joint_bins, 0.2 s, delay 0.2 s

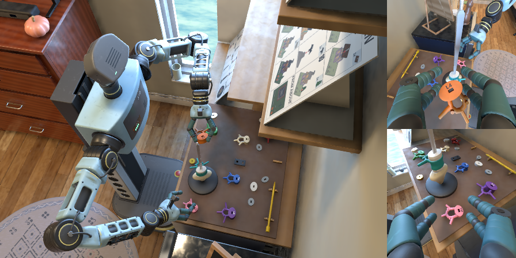R joints 20 103 -65 133 151 -13 -7, 338 -230 878, 38 66 -64, 86 -51 0, 59, tips 19 -38 131, 19 37 131, -19 37 131, -19 -37 131. L joints 56 48 -55 135 78 -62 91, 370 -13 1050, 17 -73 -66, -98 -22 -1, 32, tips 19 24 131, 19 -24 131, -19 -26 131, -19 27 132. Torso joints 700. Base. Camera 589 -631 2257, -19 47 -87, 97 24 -8

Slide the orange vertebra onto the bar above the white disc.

128 128 128 128 128 128 128 134 128 128 128 128 128 128 128 128 128 128 128 128 152 110 136 110 145 111 133 74 128 128 128 128 128 128 128 122 129 128 134 130 128 128 128 128
